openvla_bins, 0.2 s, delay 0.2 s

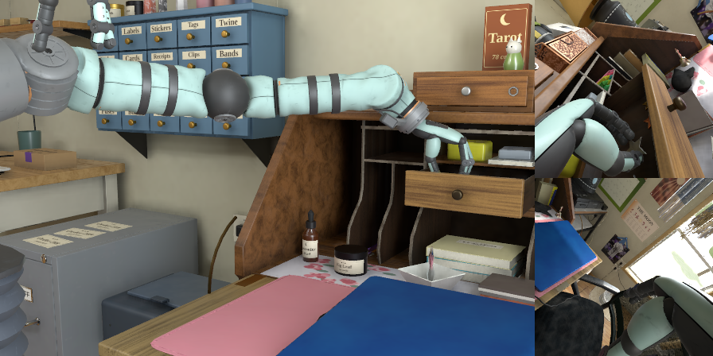R -190 -133 556, 0 99 15, 82 9 -56, 81, tips 13 -10 103, 18 89 104, 3 90 105. L 330 1 1032, 17 98 12, -97 14 21, 17, tips 13 -21 104, 17 -49 105, 4 -52 105. Camera 1106, -1 -99 -15

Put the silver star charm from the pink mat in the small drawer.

128 128 128 128 128 128 255 128 128 128 128 128 128 128 128 128 128 134 129 128 128 128 4 128 128 128 128 128 128 128 128 128
